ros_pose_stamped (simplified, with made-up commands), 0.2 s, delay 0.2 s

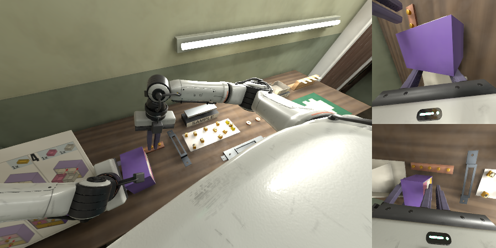R 430 -71 103, 1 28 -96, -24 -93 -27, 13. L 416 70 43, 51 -7 -85, -85 12 -52, 70. Base. Camera 134 -43 553, 54 -36 -76, -55 -84 0
right_pose: {position: {x: 0.4299, y: -0.0715, z: 0.1031}, orientation: {x: -0.982, y: 0.122, z: 0.012, w: 0.141}}
right_gripper: {position: 0.0125}
left_pose: {position: {x: 0.4157, y: 0.0702, z: 0.0432}, orientation: {x: -0.632, y: 0.726, z: -0.204, w: 0.177}}
left_gripper: {position: 0.0699}
base: {forward: 0.0000, left: 0.0000, turn_left: 0.000}

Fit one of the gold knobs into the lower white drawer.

right_pose: {position: {x: 0.4920, y: -0.0605, z: 0.0906}, orientation: {x: -0.912, y: 0.355, z: 0.117, w: 0.169}}
right_gripper: {position: 0.0315}
left_pose: {position: {x: 0.4156, y: 0.0701, z: 0.0454}, orientation: {x: -0.631, y: 0.727, z: -0.203, w: 0.178}}
base: {forward: 0.0000, left: -0.0001, turn_left: 0.000}
